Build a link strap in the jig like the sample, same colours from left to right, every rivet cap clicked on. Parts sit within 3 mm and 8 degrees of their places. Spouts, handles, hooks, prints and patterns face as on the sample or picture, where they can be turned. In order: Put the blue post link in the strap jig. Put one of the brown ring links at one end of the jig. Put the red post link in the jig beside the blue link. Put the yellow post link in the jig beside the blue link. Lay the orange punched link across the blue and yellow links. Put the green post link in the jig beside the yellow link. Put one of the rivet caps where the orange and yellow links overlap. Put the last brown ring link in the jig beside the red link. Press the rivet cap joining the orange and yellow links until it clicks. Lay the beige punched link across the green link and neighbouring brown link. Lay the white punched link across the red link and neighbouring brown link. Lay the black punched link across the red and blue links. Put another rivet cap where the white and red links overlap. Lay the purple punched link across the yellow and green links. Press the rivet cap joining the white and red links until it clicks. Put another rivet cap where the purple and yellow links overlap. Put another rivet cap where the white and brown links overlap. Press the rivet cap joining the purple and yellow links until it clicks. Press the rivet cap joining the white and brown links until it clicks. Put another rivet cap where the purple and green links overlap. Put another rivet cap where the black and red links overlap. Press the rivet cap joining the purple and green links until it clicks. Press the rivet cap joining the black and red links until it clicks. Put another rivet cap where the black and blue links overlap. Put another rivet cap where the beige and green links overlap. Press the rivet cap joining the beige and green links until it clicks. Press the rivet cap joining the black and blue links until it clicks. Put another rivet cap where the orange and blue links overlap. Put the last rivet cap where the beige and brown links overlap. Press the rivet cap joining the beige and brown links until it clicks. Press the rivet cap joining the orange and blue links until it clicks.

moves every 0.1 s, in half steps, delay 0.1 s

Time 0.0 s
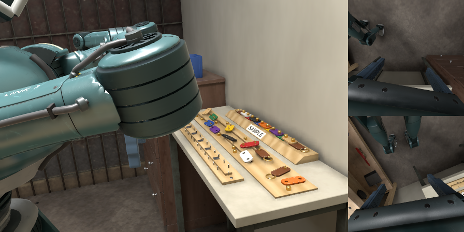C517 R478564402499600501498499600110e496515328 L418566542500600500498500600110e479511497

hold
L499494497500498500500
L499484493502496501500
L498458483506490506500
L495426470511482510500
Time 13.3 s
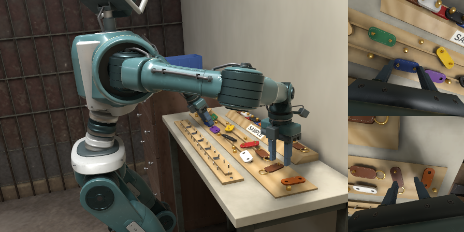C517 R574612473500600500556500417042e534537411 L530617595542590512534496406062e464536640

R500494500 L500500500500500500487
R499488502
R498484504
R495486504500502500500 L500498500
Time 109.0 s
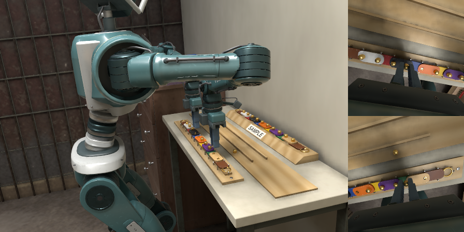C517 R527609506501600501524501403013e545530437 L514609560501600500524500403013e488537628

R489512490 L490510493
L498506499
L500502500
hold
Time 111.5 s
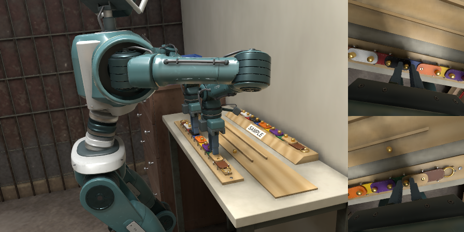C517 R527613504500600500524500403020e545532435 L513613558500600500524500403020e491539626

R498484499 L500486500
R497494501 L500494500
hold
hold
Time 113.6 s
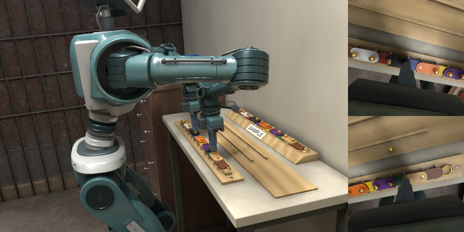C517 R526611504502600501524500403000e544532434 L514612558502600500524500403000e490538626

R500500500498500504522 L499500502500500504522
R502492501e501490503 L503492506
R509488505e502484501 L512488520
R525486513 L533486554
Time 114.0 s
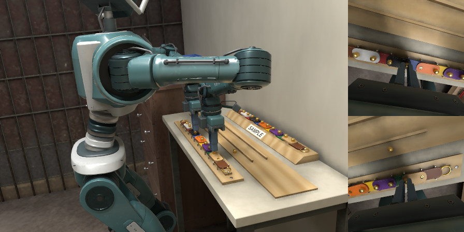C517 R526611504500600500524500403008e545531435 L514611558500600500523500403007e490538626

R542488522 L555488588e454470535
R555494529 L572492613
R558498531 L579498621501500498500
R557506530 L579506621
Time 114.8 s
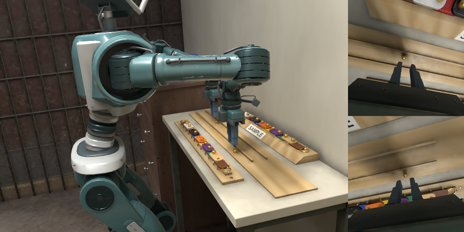C517 R545610514500600500524500403022e546531442 L538611599500600500524500403022e477534635

hold
L501500498
hold
hold
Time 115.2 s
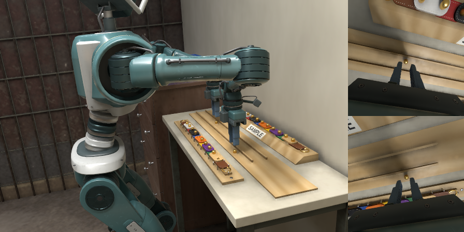C517 R546611515500600500524500403022e546532443 L539611600500600500524500403022e478534635

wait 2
R501514498 L498514499
R501528498 L497528501
R501534498 L497536501
R500532500 L500534500
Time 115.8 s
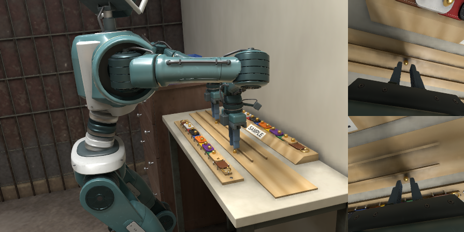C517 R546614515500600500524500403022e546533443 L539615600500600500524500403022e478535635

R500526500 L500526500
R500518500 L500518500
L500510500
hold
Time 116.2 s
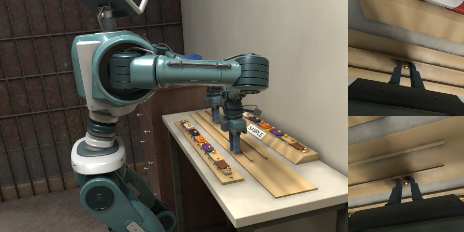C517 R546619515500600500524500403022e546536444 L539620600500600500523500403022e479538634

R500500500
hold
R500500500500500500478 L500498500500500500478
hold
hold
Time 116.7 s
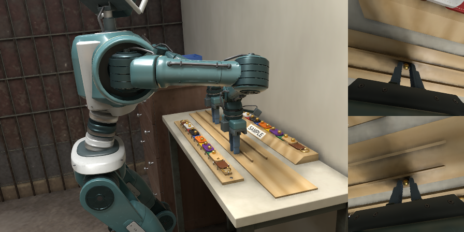C517 R546619515500600500524500403014e546536444 L539620600500600500523500403016e479538634

hold
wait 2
R500496500 L500496500
R500480500 L500480500
R498464499e501472494 L499462497
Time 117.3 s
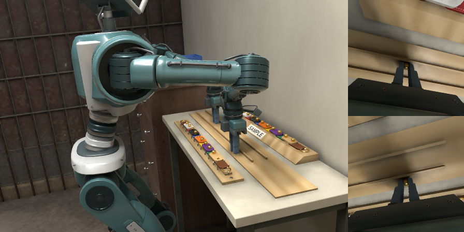C517 R546619515500600500524500403013e546536444 L539619600500600500523500403012e479538634

R492454494 L491452484
R486454484 L479452462
R472468467 L462466423e508482498
R459484453 L444484387
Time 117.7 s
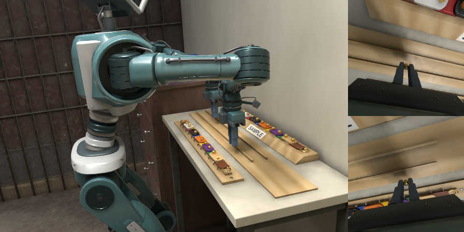C517 R544610513500600500524500403013e546530441 L537611597500600500524500403012e477534635

R452496445 L435496366499500502500
R450500444 L432500362
R450502444 L432502362
R453502448 L435504371e573518439
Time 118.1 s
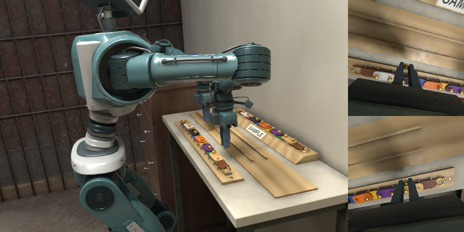C517 R535608502500600500524500403013e543529431 L525608571500600500524500403012e485534630

R463508458 L449508396e562518442
R474514473 L465516429e545516454
R485514485 L481516463
R496510495 L493510487
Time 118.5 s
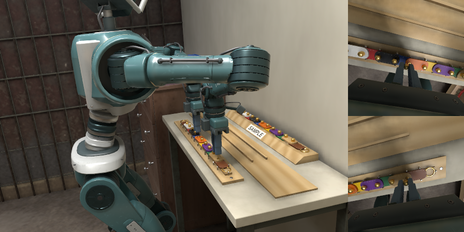C517 R528610493500600500524500403013e540530423 L515610549501600501523501403012e498538619

L501504498499500502500
L502502501
R500500500
hold
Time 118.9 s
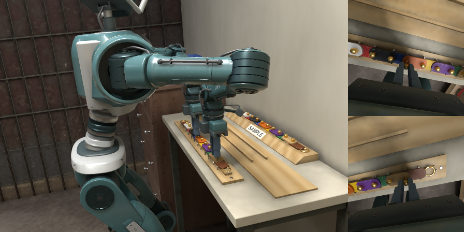C517 R527611493500600500524500403013e540531422 L514612547500600500524500403012e500539618

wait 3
R507504499 L506504501
R513506500 L512508502
R512510499 L511510501
R504510500 L504510500
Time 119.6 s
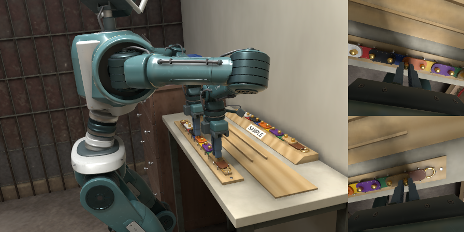C517 R528612493500600500524500403013e540531422 L515612547500600500523500403012e500539617

R500508500 L500508500
R500506500 L500506500
R500504500 L500504500
hold
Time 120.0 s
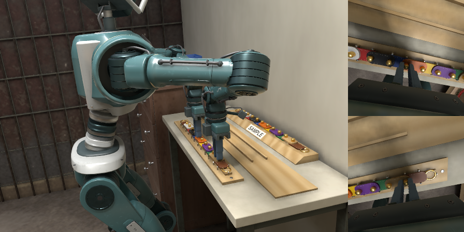C517 R529613493500600500524500403013e540532422 L516614547500600500524500403012e500540617

hold
R500502500500500500510 L500504500500500500510
R500502500500500500507 L500502500500500500507
L500502500
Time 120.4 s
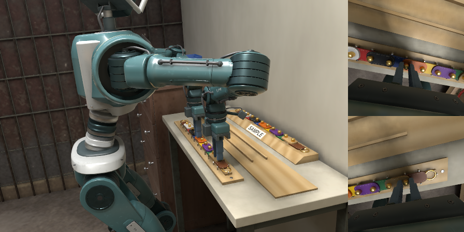C517 R529613493500600500524500403018e540532422 L516614547500600500524500403014e500540617

hold
R500498500
R500496500 L500496500
R500490500 L500490500
R500482500 L500482500
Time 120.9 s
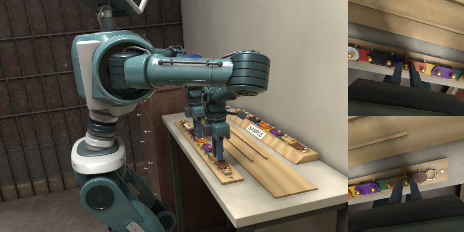C517 R529613493500600500524500403020e540532422 L516614547500600500524500403019e500540617

R499482502 L500480500
L502488501
R500498500
hold
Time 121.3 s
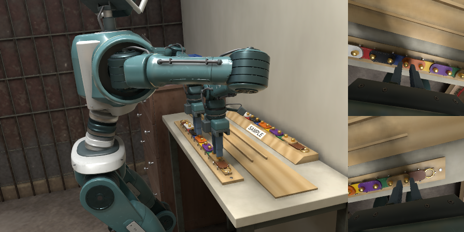C517 R529610493500600500524500403020e540530422 L516611547500600500524500403019e500539618

R500500500500500500480 L500500500500500500480
hold
hold
hold
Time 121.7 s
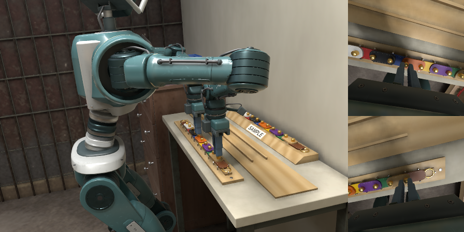C517 R529610493500600500524500403006e540530422 L516611547500600500524500403005e500539618

R500502500 L500502500
R500506500 L500506500
R500510500 L500510500
R501516498e502502505 L500516500
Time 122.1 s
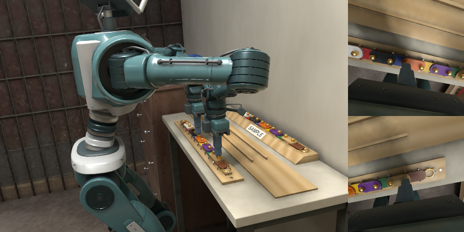C517 R529611493500600500524500403000e540531422 L516611547500600500524500403000e500539618

R501524498 L500522500
R501530498 L499528502
R499536497 L499532502
L499534502
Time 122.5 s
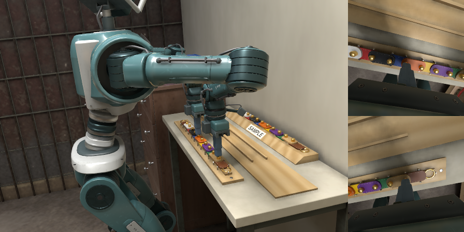C517 R529611493501600500524500403000e540530423 L516612547501600500523500403000e500539617

hold
hold
R499516497 L499516502
R499500497500500504540 L499500502500500504540
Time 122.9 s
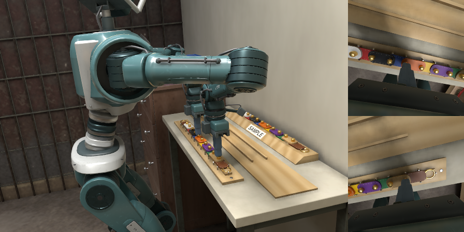C517 R529611493502600500524500403000e540530423 L516612547501600500523500403000e500539617

R499494493500502504540 L497492505501500503540
R500488487500502500540 L495488513500500500540
R500472470500500500540 L488484536500500500540
R501454455500498500540 L481482562500500500540
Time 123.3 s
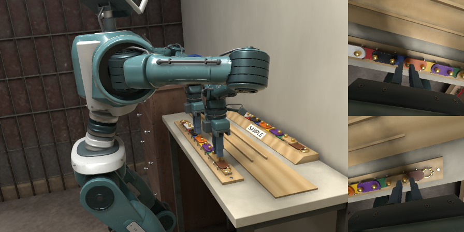C517 R529609491500600500523500403026e539530421 L515610549500600500523500403021e499539619

R502410458502500501540 L477458578500500500540e430460565
R499378472500500500540e463434451 L475428577501500498540
R498408487500498500532e477452479 L481408558501502498536
R499464497 L488408536
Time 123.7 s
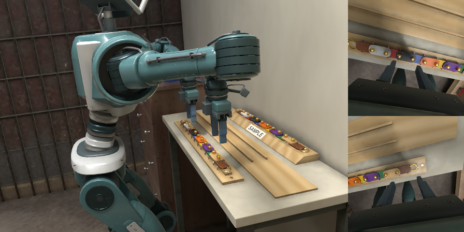C517 R529590483501600500524500403062e532521409 L510599564501600500524500403057e485531631

R501498498499500502500 L496440516
L498478504501500503500
hold
hold
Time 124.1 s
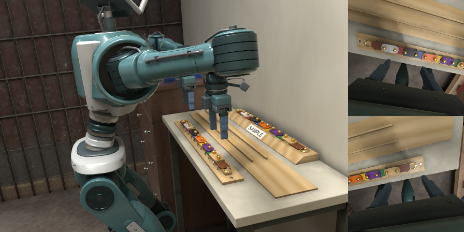C517 R529588483500600500524500403080e531518408 L509588567500600500523500403079e478525635

hold
hold
hold
hold
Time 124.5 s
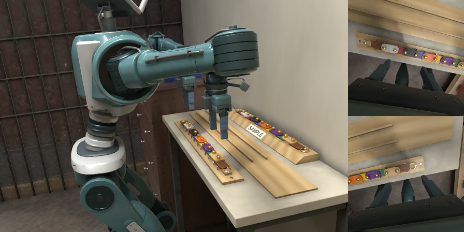C517 R529588483500600500524500403080e531518408 L509588567500600500523500403079e478525635

hold
hold
hold
hold
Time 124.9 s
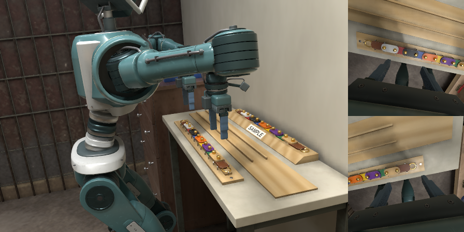C517 R529588483500600500524500403080e531518408 L509588567500600500523500403079e479525634

done
